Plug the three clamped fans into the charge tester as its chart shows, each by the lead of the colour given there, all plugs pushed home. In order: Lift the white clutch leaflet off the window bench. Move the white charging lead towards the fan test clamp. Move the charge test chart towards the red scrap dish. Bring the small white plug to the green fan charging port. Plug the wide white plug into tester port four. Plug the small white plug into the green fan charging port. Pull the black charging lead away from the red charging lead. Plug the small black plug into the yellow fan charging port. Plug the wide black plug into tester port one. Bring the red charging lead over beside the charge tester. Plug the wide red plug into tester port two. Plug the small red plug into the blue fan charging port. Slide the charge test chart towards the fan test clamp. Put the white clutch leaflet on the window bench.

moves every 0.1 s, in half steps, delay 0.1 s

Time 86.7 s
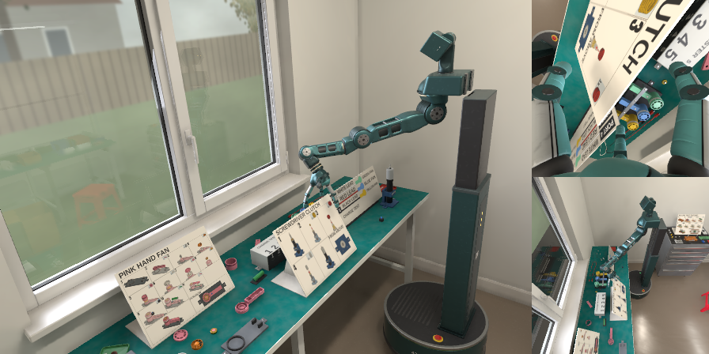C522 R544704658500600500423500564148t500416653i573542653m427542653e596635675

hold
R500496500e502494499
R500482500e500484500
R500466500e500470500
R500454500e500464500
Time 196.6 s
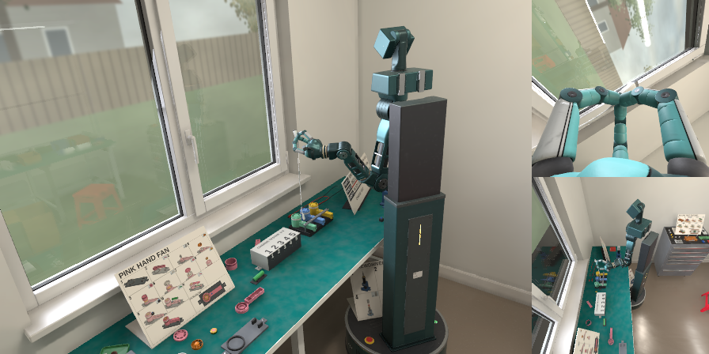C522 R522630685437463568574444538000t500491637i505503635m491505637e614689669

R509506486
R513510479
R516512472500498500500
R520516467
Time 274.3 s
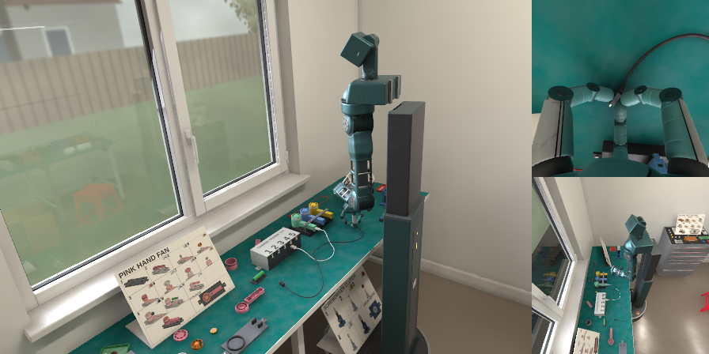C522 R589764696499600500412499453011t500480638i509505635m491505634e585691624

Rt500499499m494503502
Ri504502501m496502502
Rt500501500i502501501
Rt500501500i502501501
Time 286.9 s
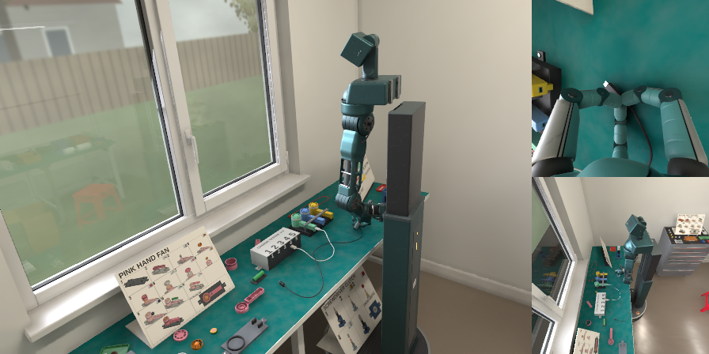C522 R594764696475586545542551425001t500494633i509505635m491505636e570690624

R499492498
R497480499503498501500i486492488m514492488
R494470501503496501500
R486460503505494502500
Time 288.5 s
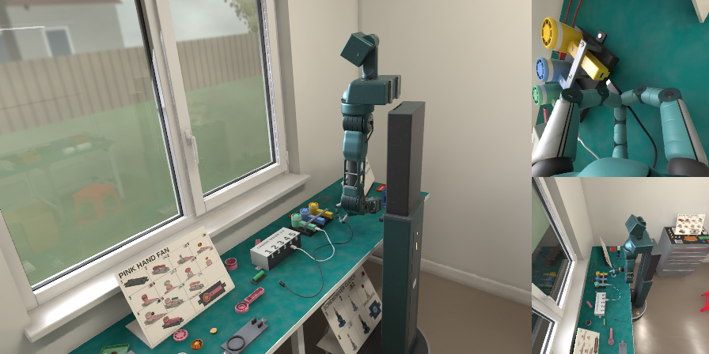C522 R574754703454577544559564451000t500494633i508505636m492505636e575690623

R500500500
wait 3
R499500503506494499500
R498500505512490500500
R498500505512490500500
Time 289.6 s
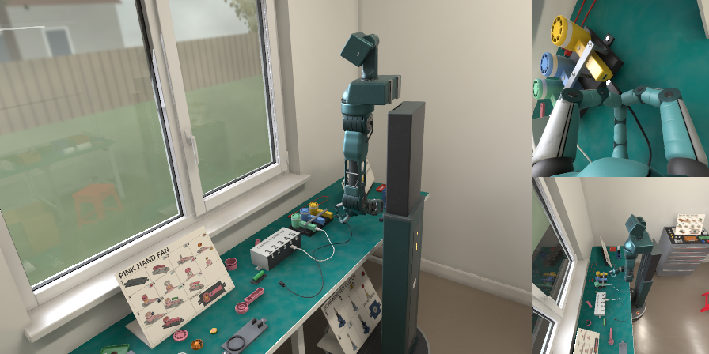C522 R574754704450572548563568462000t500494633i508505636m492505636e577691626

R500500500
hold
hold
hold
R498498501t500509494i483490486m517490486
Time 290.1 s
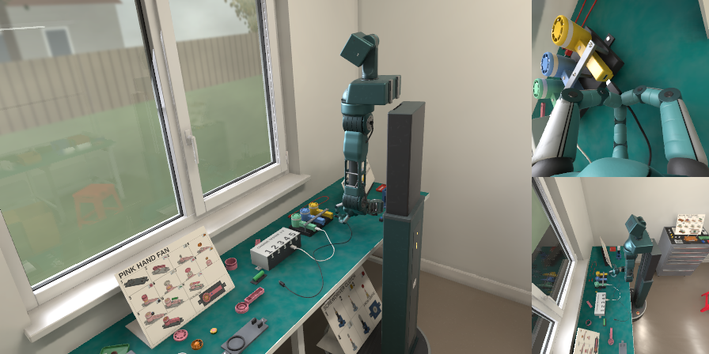C522 R573754704449572548562569463000t500494633i508505636m492505636e578691627

R497498504502500499500i483490485m517490485
R496500505504500498500t500510493
R495500507504500498500t500511492i482490483m518490483
R494502506504500498500
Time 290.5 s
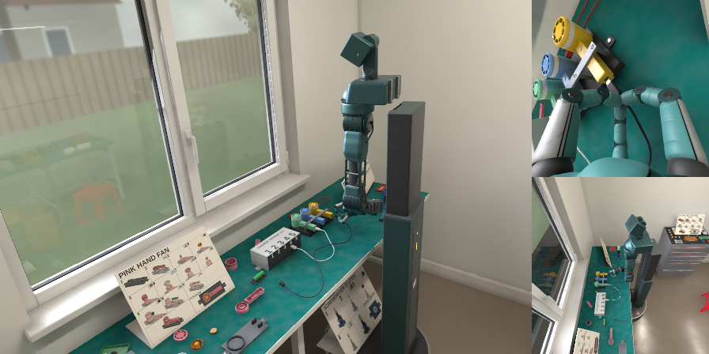C522 R573753705450572549563569464000t500494634i508505636m492505636e578691626

hold
R496502500
R496504500
R496504502
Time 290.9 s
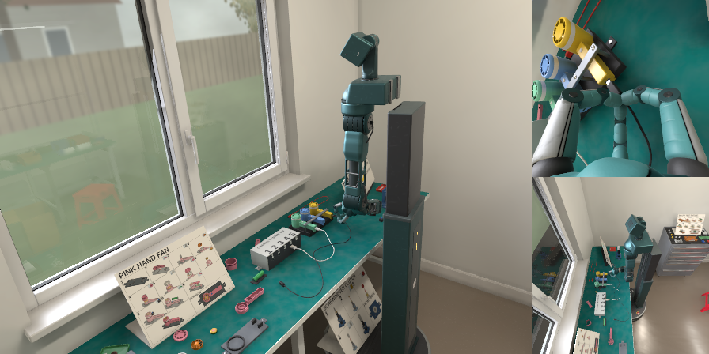C522 R572754706450571550564569465000t500494634i508505636m492505636e578691626

R496502505
R494500506
R494498506
R492498507
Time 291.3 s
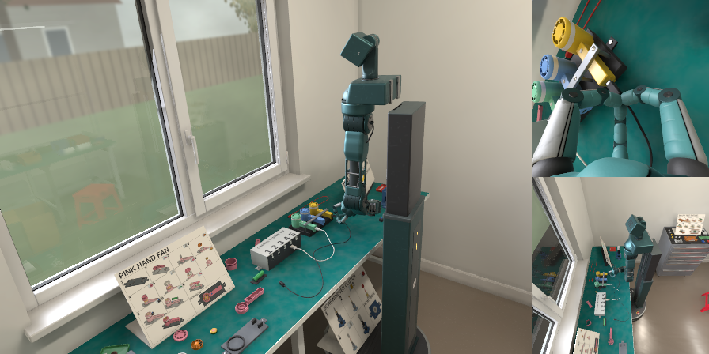C522 R571754707450571550564569465000t500494634i508505636m492505636e578691626

R490498508
R490500510
R490500510
R491500509
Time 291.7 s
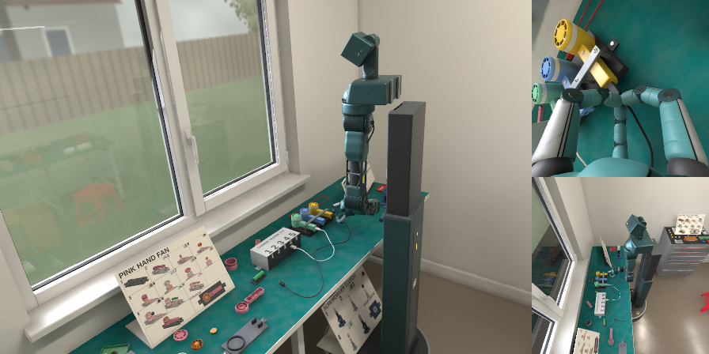C522 R570754707451571550564569465000t500494634i508505636m492505636e578691626

R491500509
hold
hold
R496500505
R500500500t500510493i482490484m518490484
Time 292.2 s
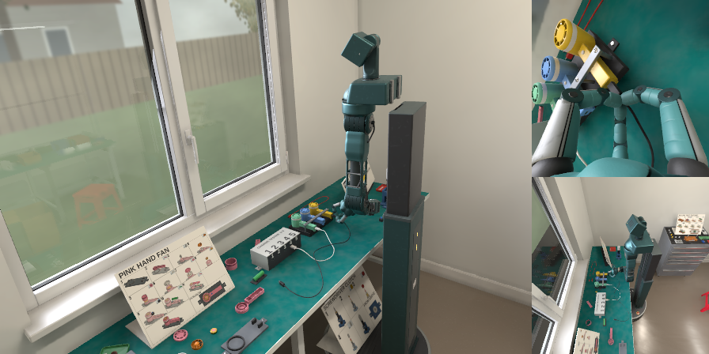C522 R570754707451571550564569464000t500494634i508505636m492505636e578691626

R500500500t500505496i488493489m512493489
R500500500t500494500i500500496m500500496
Rt500486503i508505500m492505500
Rt500486503i510506501m490506501
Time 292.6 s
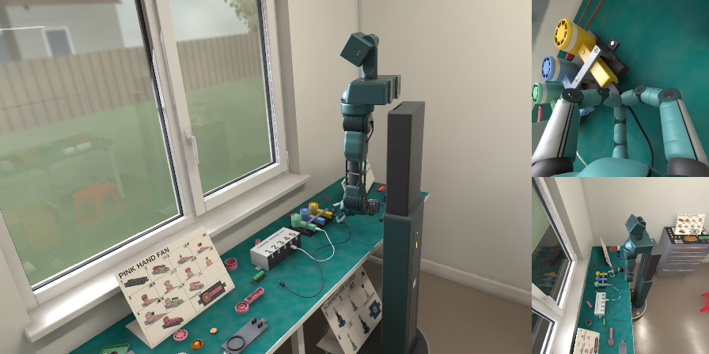C522 R570754707450571550564569465001t500494634i508505636m492505636e578691626

Ri510506502m490506502
Ri504503501m495503501
Rm499501500
hold
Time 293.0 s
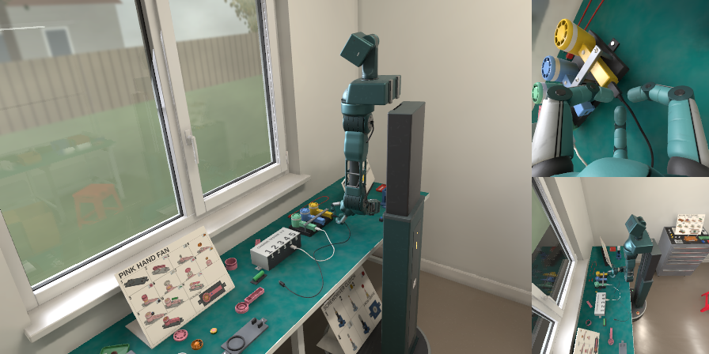C522 R570754707450571550564569465025t500480637i518510636m482511636e578691626

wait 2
R500498500
R500494500
R503484496
R503472494499500498500
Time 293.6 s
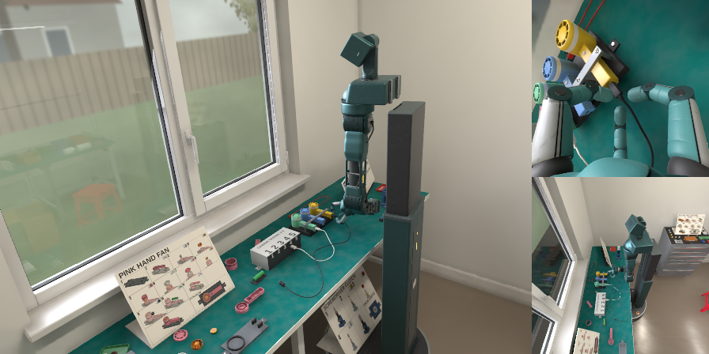C522 R570753707450571550564569465025t500479637i518510636m482510636e578691626

R494462489498494496500
R481458483499486494500
R459462470496474489500
R438468461492462486500
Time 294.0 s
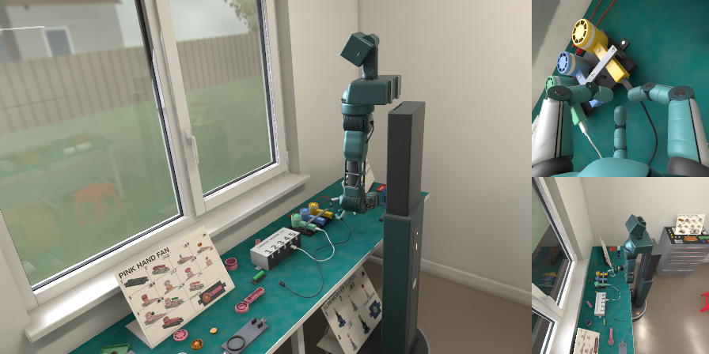C522 R569746705450573547567566467025t500480637i518510636m482510636e575690622

R423474451490456482500
R417480445491452480500
R418486438490452478500
R423488435490454478500
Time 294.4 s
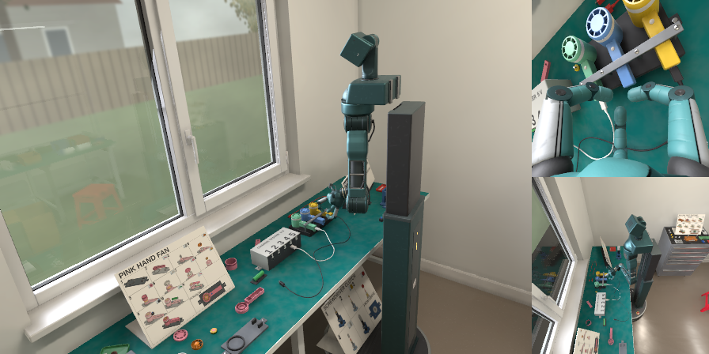C522 R551740692451584523585552491025t500480637i518510636m482510636e578689615

R427490430491456480500
R427494426491458480500
R428496419491458480500
R429498413493458479500
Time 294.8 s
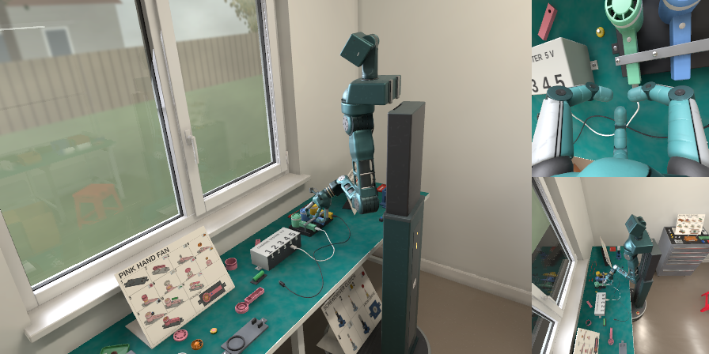C522 R535738676462593502591537516025t500480637i518510636m482510636e587689613

R434500409496460480500
R437502407497464481500
R443504408500466484500
R447506408501468486500
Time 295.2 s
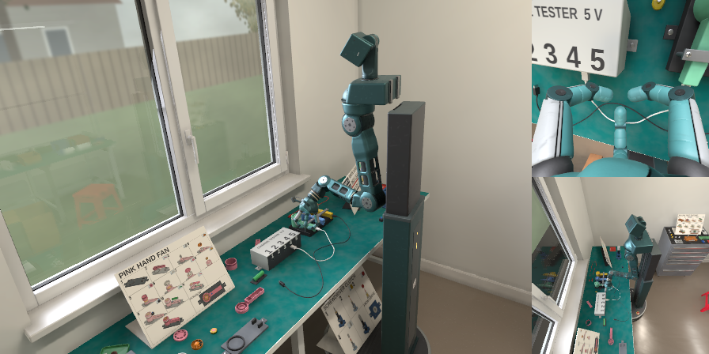C522 R522739656479597491588523542025t500479637i518510636m482510636e596689620

R450510404502468487500
R451512403503470489500
R456514403507472492500
R459516401508472493500
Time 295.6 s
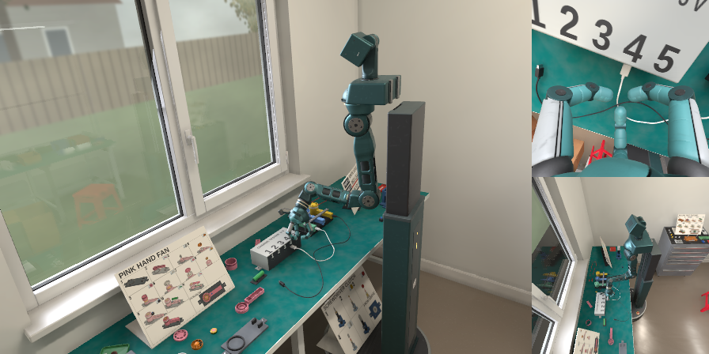C522 R512741635491599492578513561025t500479637i518510636m482510636e594690629

R464518401509474495500
R466518400510474497500
R470520400512474498500
R475520400513474499500
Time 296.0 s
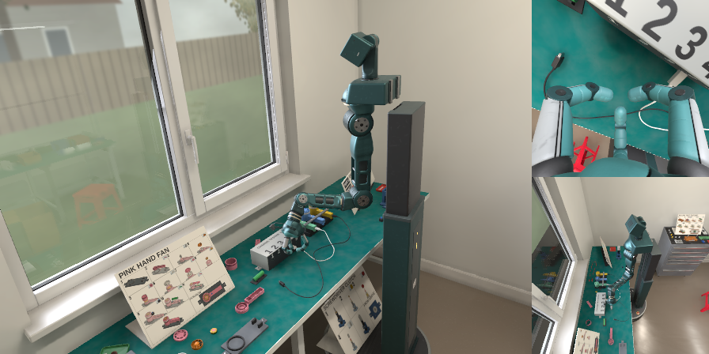C522 R505744614495600499564504577025t500480637i518510636m482510636e586691634

R477520401513474502500
R480518401514474504500
R487514409514476504500
R493510421511480503500
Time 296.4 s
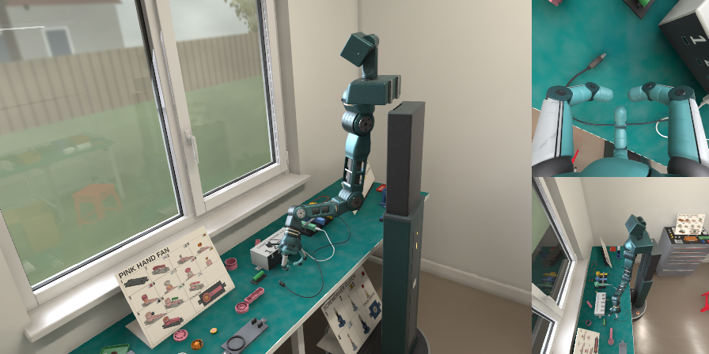C522 R500748593493599510548495587025t500479637i518510636m482510636e574691630

R496508443506486503500
R499504464504492503500
R500502484501496502500
hold
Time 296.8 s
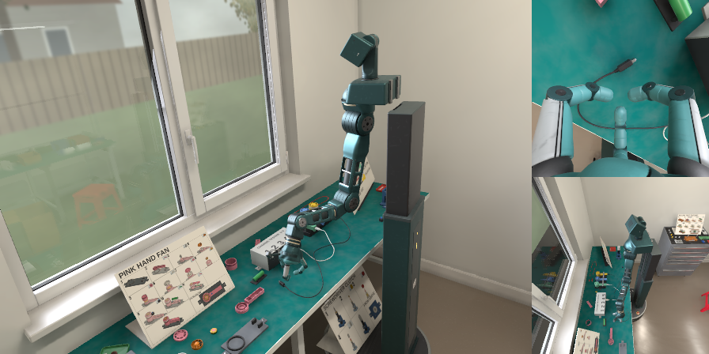C522 R499750582490598514540491591025t500479637i518510636m482510636e568689624

hold
hold
hold
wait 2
R488508500497500499500
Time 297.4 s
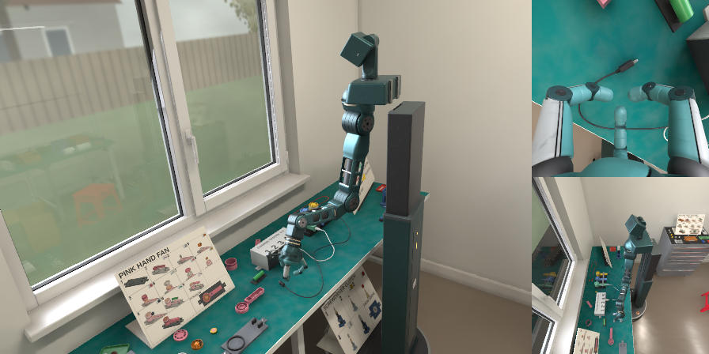C522 R499750582490599514540491591025t500480637i518510636m482510636e568689624

R477516499495500496500
R462526498493500495500
R454536496490500494500
R460538497488500491500
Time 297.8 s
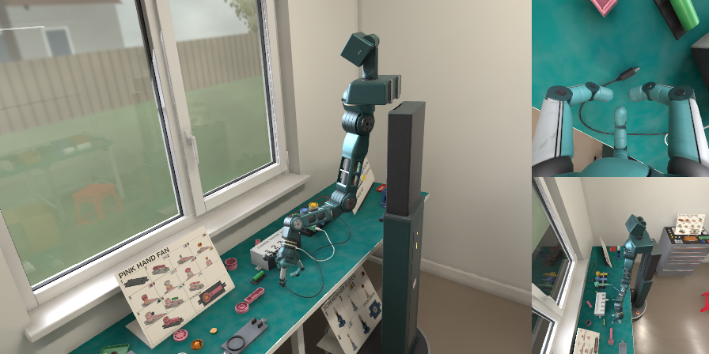C522 R494753581492599511540493592025t500479637i518510636m482510636e563688623

R470534499488500491500
R484526500489500492500
R496518500491500496500
R504510503494500497500
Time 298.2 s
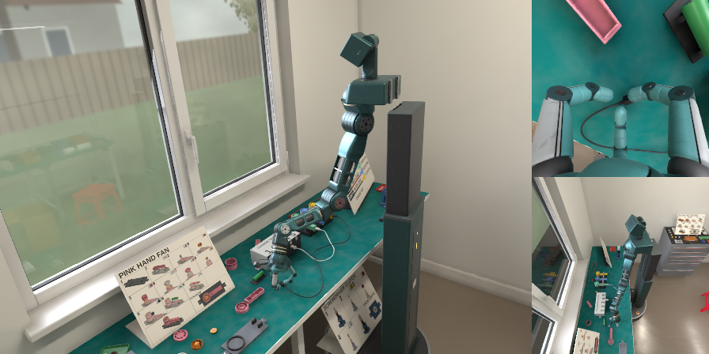C522 R488761581499600502540498592025t500480637i518510636m482510636e554685621

R507504505496500497500
R513502511
R519502514504500503500
R523502517508500507500
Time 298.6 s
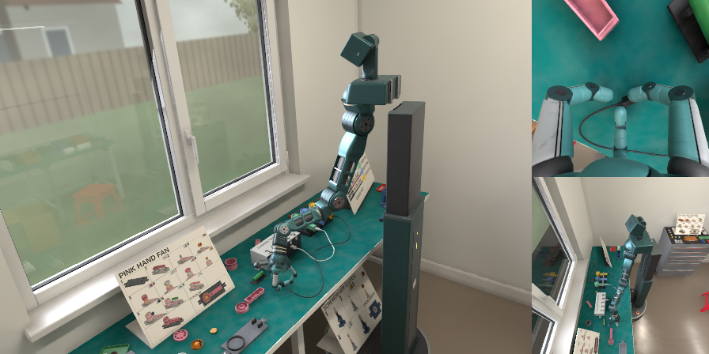C522 R489762582501600499540501592025t500480637i518510636m482510636e554685622

R521502513516500512500
R516506509523500517500
R508508502528500521500
R504508500530500522500
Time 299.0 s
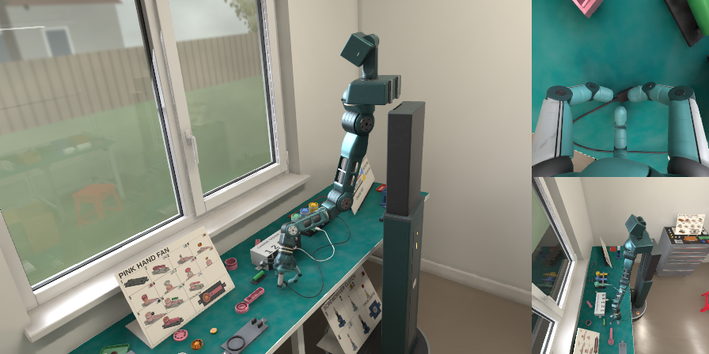C522 R493763585492599510540494592025t500480637i518510636m482510636e562688623

R501506497530500522500t500503500i498499500m502499500
R501506497523500517500t500505500i493496500m507496500
R500502500515500510500t500505500i491495500m509495500
R501502502512500509500t500504500i496497500m504498500
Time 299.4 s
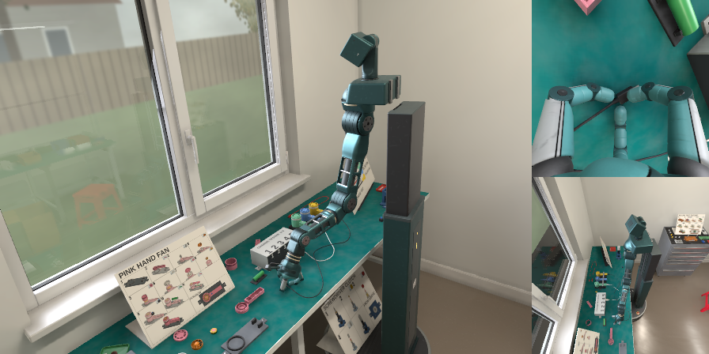C522 R493764585477593530542481589020t500482636i516509636m484509636e565688620

R502502499516500512500t500504500i496497500m500500499
R502504499522500515500t500504500i497498500m499500499
R501502497523500517500t500501498i497498498m504498498
R502502499516500512500t500503497i495497496m508496497
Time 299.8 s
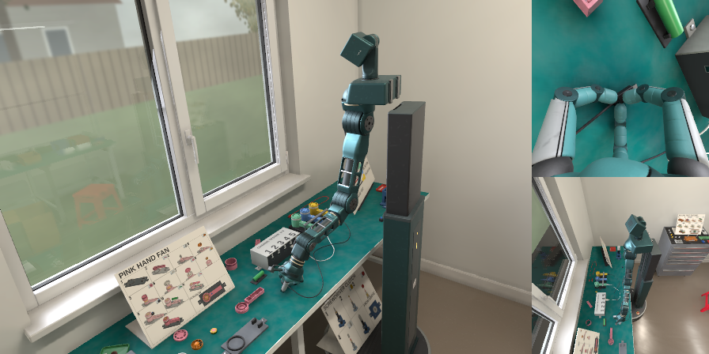C522 R493764585469586541544474586010t500487637i511506637m487507636e565688618

R500504500508500507500t500503497i494497495m509495496
hold
Rt500504498i496498498m506497497
Rt500504498i496498498m507496496
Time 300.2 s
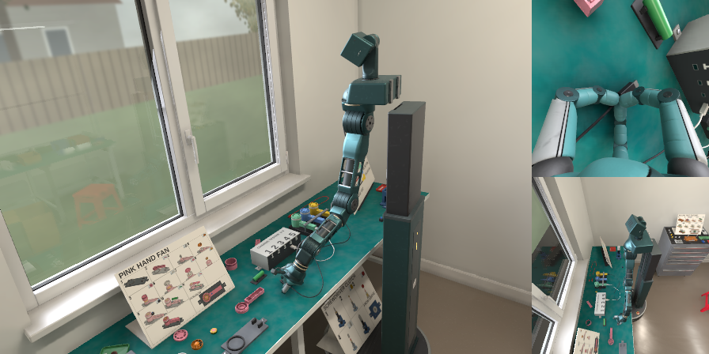C522 R494764585464580548545470584002t500489635i506503633m491505634e565687615

Rt500505497i495497497m508496495
Rt500505497i494497496m509495494
Rt500506497i494496496m510494494
Rt500507496i493496495m510494493
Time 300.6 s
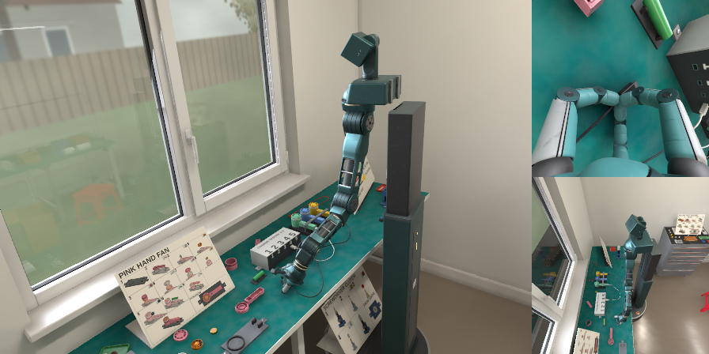C522 R494763585464580548545470584002t500489635i506503633m491505635e565687615

Ri492495494m511493492
R498500501t500508495i491495493m512493491
R498490501t500509494m513492490
R498476501i490494492
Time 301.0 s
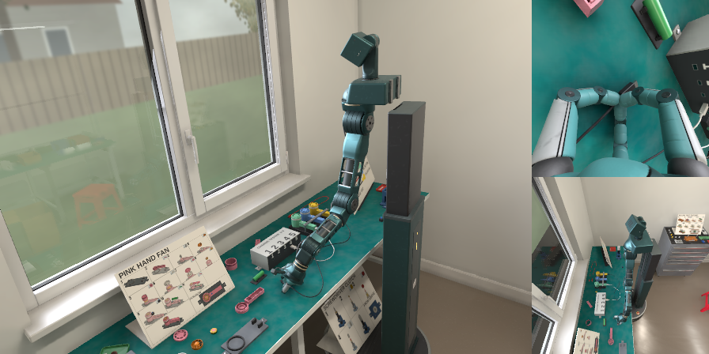C522 R494763585464580548545470584001t500490635i505503634m491505636e565687616

R498460501t500507495i492495494m512493492
R501460502
R503468501t500508495
R500480500m512493491
